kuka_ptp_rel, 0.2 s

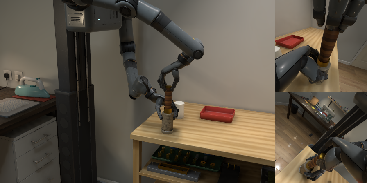R joints 86 12 -124 44 -38 87 18, 484 -15 226, 0 0 -100, -97 -24 1, 18, tips 17 33 122, 25 64 124, 6 71 124, -14 62 121. L joints -2 11 -52 72 -62 -40 152, 476 -7 82, 45 -54 -72, -76 -65 1, 46, tips 17 -16 124, 26 -78 125, 6 -80 124, -15 -74 120. Torso joints 914. Base. Camera 1063 -1260 601, -50 82 -28, 86 52 0

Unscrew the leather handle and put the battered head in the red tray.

R: PTP_REL {A1 -0.57, A2 -0.64, A3 2.18, A4 -1.05, A5 -3.92, A6 1.79, A7 -1.82}
R: GRIP(3.5)
L: PTP_REL {A1 -0.11, A2 0.12, A3 0.08, A4 0.41, A5 0.31, A6 -0.03, A7 -0.41}
L: GRIP(31.3)
SET_torso({t1 -1.5})
